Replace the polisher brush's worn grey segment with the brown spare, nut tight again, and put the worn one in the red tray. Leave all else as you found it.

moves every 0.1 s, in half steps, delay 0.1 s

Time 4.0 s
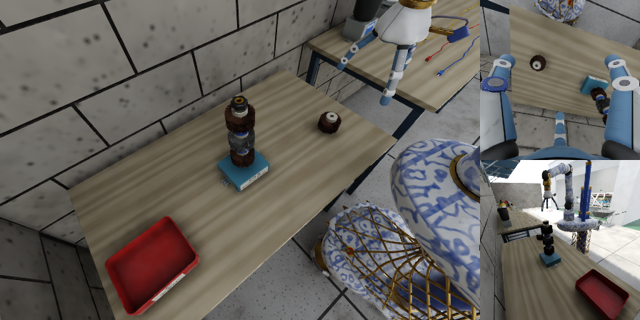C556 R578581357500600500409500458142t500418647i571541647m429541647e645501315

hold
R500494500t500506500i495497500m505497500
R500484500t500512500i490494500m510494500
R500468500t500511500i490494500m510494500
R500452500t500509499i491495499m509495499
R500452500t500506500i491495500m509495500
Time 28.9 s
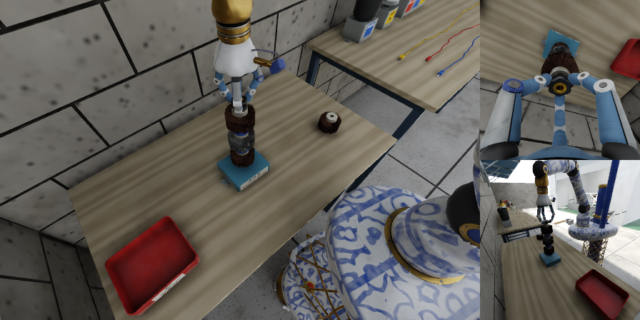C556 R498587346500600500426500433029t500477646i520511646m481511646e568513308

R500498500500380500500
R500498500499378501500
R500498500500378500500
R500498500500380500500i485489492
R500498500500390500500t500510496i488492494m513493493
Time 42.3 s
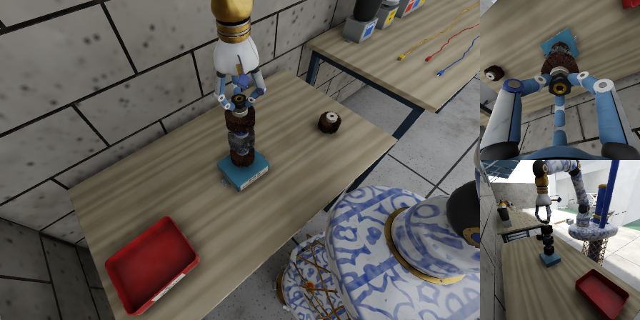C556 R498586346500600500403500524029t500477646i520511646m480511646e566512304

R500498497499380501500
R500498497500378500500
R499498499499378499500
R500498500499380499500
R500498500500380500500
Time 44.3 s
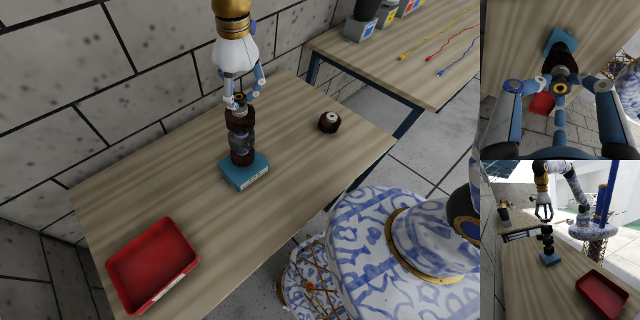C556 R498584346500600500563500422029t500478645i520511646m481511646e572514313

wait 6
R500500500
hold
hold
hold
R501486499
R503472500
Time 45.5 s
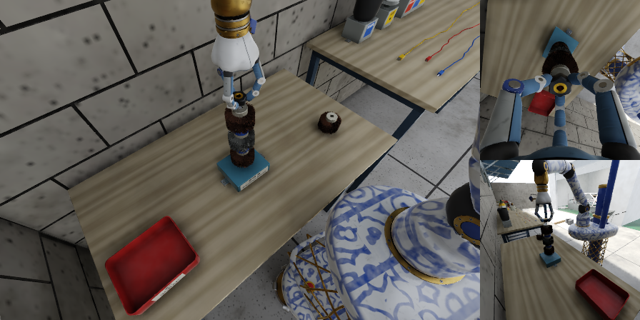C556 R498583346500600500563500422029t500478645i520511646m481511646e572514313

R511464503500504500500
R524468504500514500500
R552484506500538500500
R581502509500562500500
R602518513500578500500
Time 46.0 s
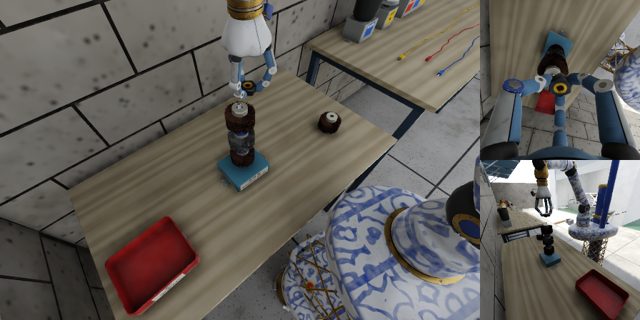C556 R505578347500600500547500412029t500478645i520511646m481511646e575511310

R606530514500584500500
R596554513499584499500
R578572512499582499500
R558584509500588497500
R542588505501594499500
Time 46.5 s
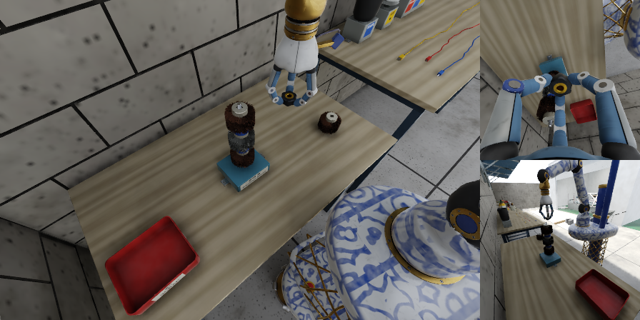C556 R529591351500600500473500404029t500478645i520511646m481511646e586505298

R531594502501594499500
R525602503500594500500
R521610501500590500500
R517612503501586499500
R516612501501584499500
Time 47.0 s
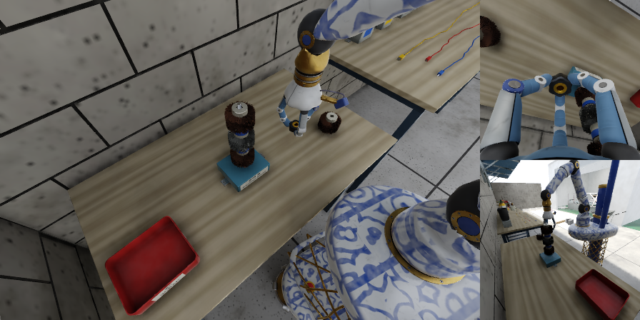C556 R537619352500600500410500456029t500478645i520511646m481511646e584507304

R514612500501584499500
R514606500503580500500
R513598501501574501500
R510574501500554500500
R507544501501534499500
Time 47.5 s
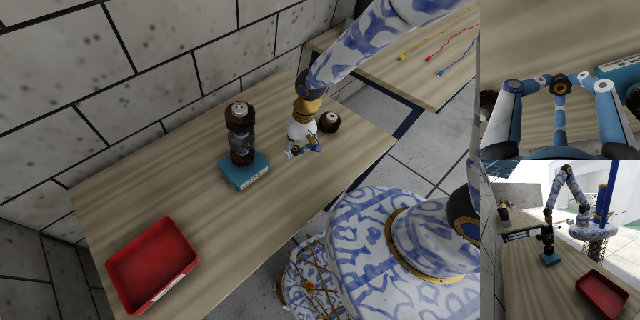C556 R540647352500600499403500526029t500478645i520511646m481511646e573516318

R503520500503516500500
R500506500501506501500
hold
R500498500i482492491m516490492
hold
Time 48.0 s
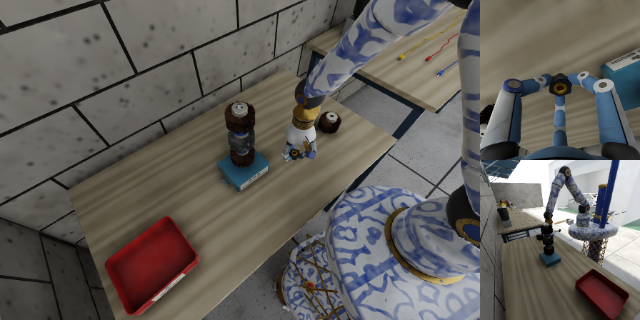C556 R541651352500600500407500536029t500478645i520511646m481511646e569519320

hold
R500508500
R500520500
R500530500
R500534500
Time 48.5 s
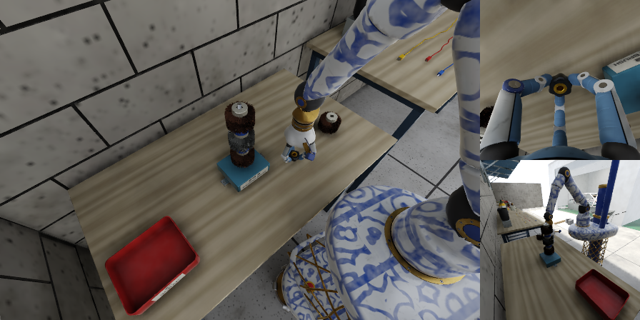C556 R541654352500600500407500536029t500478645i520512646m480511646e569521321

R500530500
R500520500
R501514499
R501510499t500510496i487493494m513493494
R500506500t500503499i495497498m505498498
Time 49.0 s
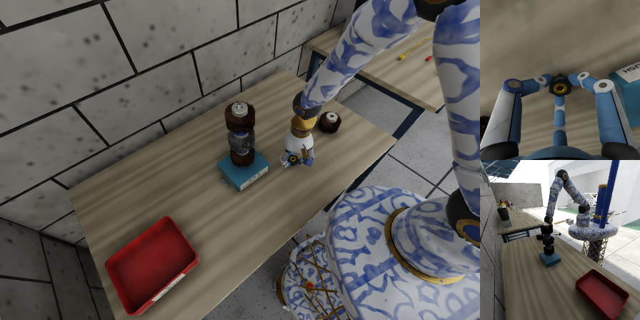C556 R541660352500600500407500536029t500478645i520512646m480511646e566525325

Rt500499500i501500500m499500500
Rt500499500i501501500m499500500
Rt500498500i501501500m499501500
Rt500498500i502501500m498501500
Rt500494500i505503500m494503500
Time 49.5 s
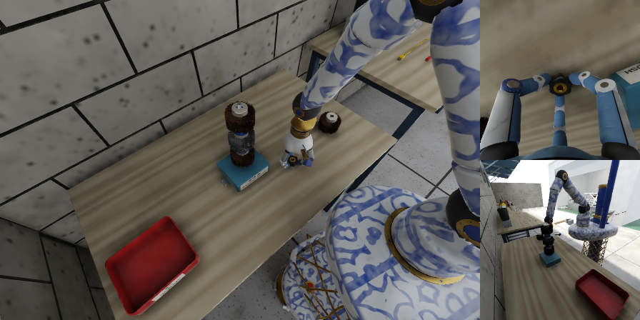C556 R541661352500600500407500536034t500475646i522513646m478512646e565525325

Rt500491500i508504500m492505500
Ri507504500
hold
hold
Rt500499501m499501500
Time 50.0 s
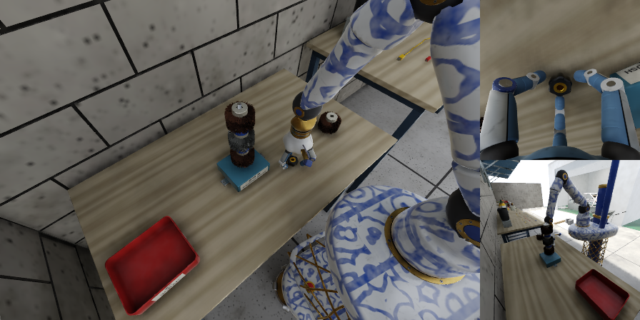C556 R541661352500600500407500536053t500466646i530517646m470517646e565525325

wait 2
R500488500
R500470500t500497500i502501500m498501500
R499446499t500492500i507504500m493504500
R496426499t500487500i512507500m488507500
R492408500t500485500i514508500m486508500
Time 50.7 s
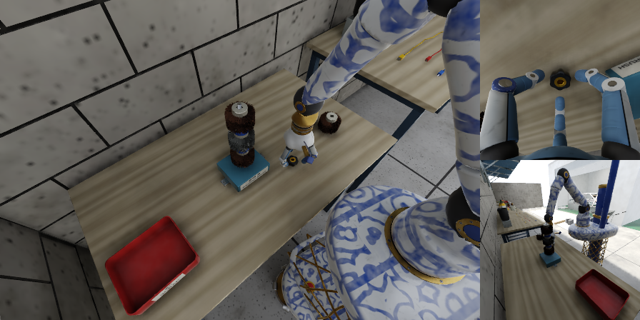C556 R541655352500600500407500536058t500462647i532518646m468518647e568522322

R489400500
R487392499
R486392497
R486394497
R484390499
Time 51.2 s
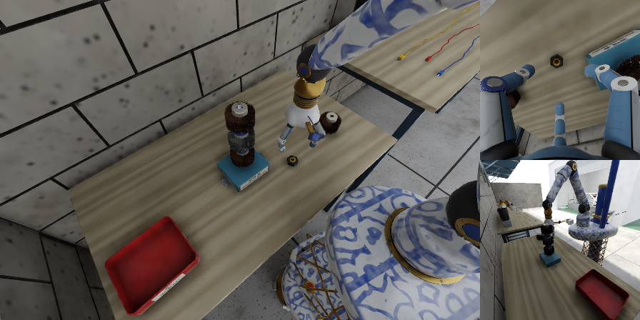C556 R538628352500600501407499536089t500448647i545526646m454526647e577510307

R482390499
R479392499
R469396498
R460400495
R448408494
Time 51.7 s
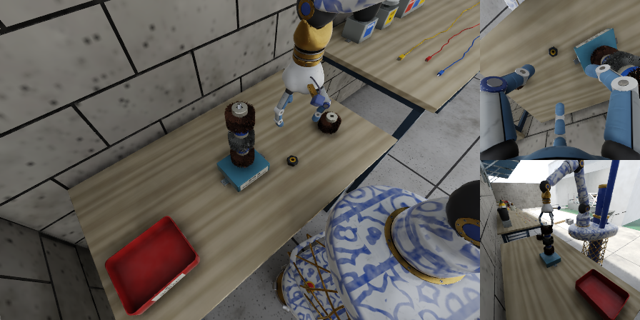C556 R533600351500600501407499536089t500447647i546526646m454526647e583504296

R435416492
R418436490
R404458487
R399476489
R402486489
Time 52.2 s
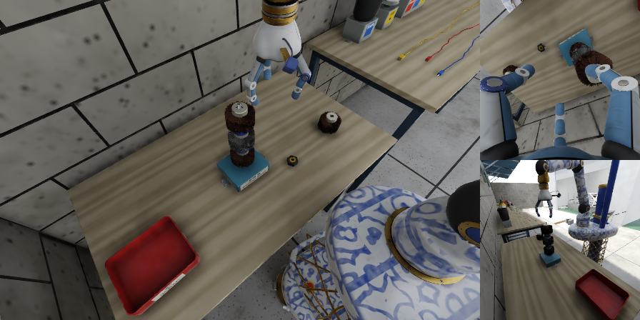C556 R515581348500600500407500536089t500447647i546526646m454526647e577506298

R425506491
R450526494
R476544496
R493556499
R501562499
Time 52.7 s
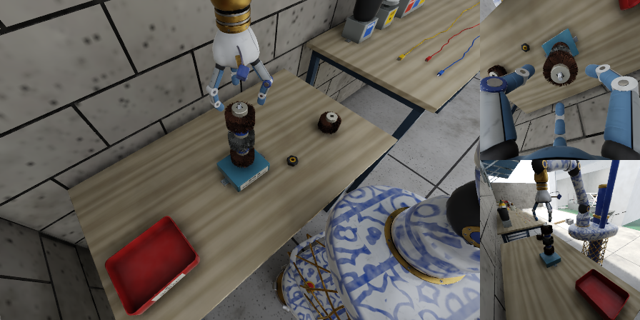C556 R498584346500600500407500536089t500447647i546526646m454526647e566512304

R503560500
R501550501
R500536500
R500518500
hold
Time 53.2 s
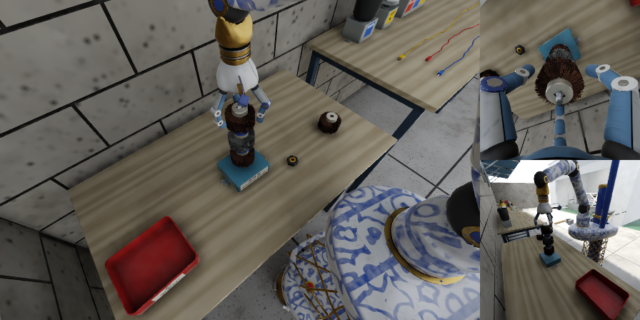C556 R498598346500600500407500536089t500447647i546526646m454526647e565513306

hold
Rt500502500i497499500m503499500
Rt500508500i492496500m507496500
Rt500512500i489494500m511494500
Rt500512500i490494500m510494500
Rt500508500i490494500
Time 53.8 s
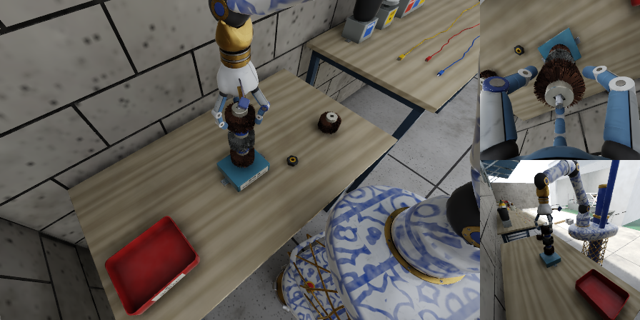C556 R498598346500600500407500536076t500454647i540523646m460523647e565513306

Rt500505499i494496499m507496499
Rt500511497i486492497m515491497
Rt500517496i480488494m522487494
Rt500517496m521488494
hold
hold
